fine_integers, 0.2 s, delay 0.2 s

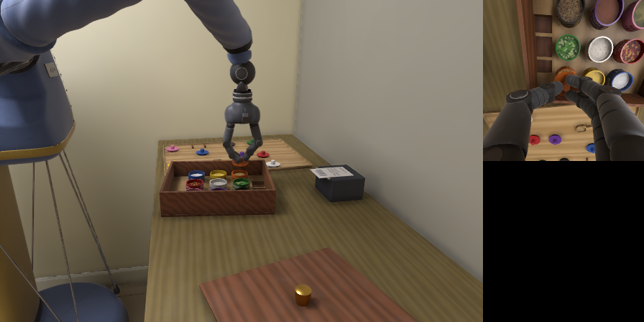R 709 -268 112, 0 0 -100, -97 25 0, 4, tips 0 -13 175, 15 13 177, -15 14 177. Base. Camera 386 -1275 475, 29 90 -34, 95 -30 1
70851,-26769,11195,19252,-24820,10,383,0,-1268,17538,1517,1305,17692,-1517,1425,17697,0,0,0

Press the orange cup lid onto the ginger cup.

70964,-26618,10936,19251,-24821,11,0,0,-737,17282,1517,952,17557,-1517,1042,17561,3,0,2
